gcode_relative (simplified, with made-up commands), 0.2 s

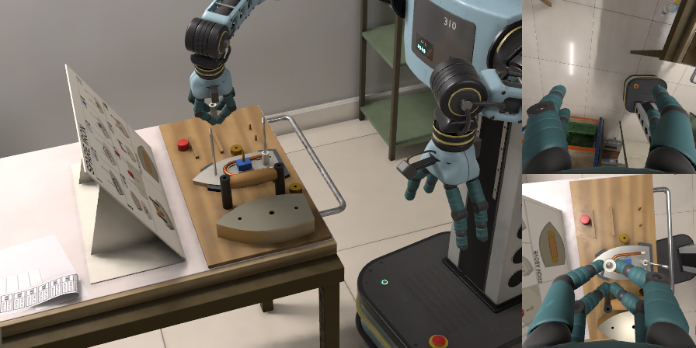R 555 -185 184, -9 -29 -95, -97 26 2, 10, tips 19 -12 131, 19 14 131, -19 7 130, -19 -4 131. L 412 410 277, 0 0 -100, 0 -100 0, 112, tips 19 66 131, 19 -66 131, -19 -66 131, -19 66 131. Base. Camera 1033 1129 1057, -32 -73 -60, -90 44 -6

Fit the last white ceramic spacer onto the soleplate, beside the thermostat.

T1 G91 G1 X7.0 Y5.5 Z-8.0 A0.0 B0.1 C-0.6 S0.0
